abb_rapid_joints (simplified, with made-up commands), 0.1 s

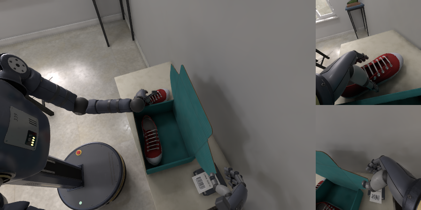R joints 60 30 -10 56 69 -77 12, 717 -292 349, 1 72 -70, 100 0 1, 36, tips 15 21 124, 21 72 125, 4 73 125, -12 73 122, -27 75 109. L joints 22 -2 -18 81 -39 -97 119, 582 228 62, 43 6 -90, 16 -99 1, 96, tips 15 9 124, 21 -102 125, 4 -102 125, -13 -104 121, -28 -101 104. Torso joints 745. Base. Camera 496 -300 950, 13 47 -88, 97 -26 0
T_ROB_R: MoveAbsJ [59.6,29.9,-10.3,56.5,69.5,-77.0,11.7], v10, fine, tool0;
T_ROB_R: g_MoveTo 36.2;
T_ROB_R: Set_thumb [15.1,21.2,124.2];
T_ROB_R: Set_index [20.8,72.1,125.1];
T_ROB_R: Set_middle [4.2,72.6,125.3];
T_ROB_R: Set_ring [-12.2,72.9,121.6];
T_ROB_R: Set_little [-27.5,75.1,109.5];
T_ROB_L: MoveAbsJ [21.5,-2.0,-18.2,81.1,-39.2,-97.0,119.1], v10, fine, tool0;
T_ROB_L: g_MoveTo 96.0;
T_ROB_L: Set_thumb [15.1,9.2,124.0];
T_ROB_L: Set_index [20.8,-102.3,125.3];
T_ROB_L: Set_middle [3.6,-102.2,124.9];
T_ROB_L: Set_ring [-13.0,-103.7,121.3];
T_ROB_L: Set_little [-27.5,-100.6,104.3];
Set_torso [744.9];
Set_base [0.0,0.0,0.0];

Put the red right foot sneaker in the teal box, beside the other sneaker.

T_ROB_R: MoveAbsJ [59.5,29.9,-10.3,56.5,69.5,-77.0,11.7], v10, fine, tool0;
T_ROB_R: Set_thumb [15.3,21.7,124.6];
T_ROB_R: Set_index [20.8,71.5,124.8];
T_ROB_R: Set_middle [4.2,72.0,125.8];
T_ROB_R: Set_ring [-12.3,73.2,121.7];
T_ROB_R: Set_little [-27.4,75.4,109.5];
T_ROB_L: MoveAbsJ [22.6,-0.2,-20.5,78.4,-36.5,-96.3,122.1], v150, fine, tool0;
T_ROB_L: Set_thumb [15.2,8.9,124.5];
T_ROB_L: Set_index [20.8,-102.3,125.7];
T_ROB_L: Set_middle [3.7,-102.4,124.9];
T_ROB_L: Set_ring [-12.9,-103.9,121.3];
T_ROB_L: Set_little [-27.8,-102.2,103.9];
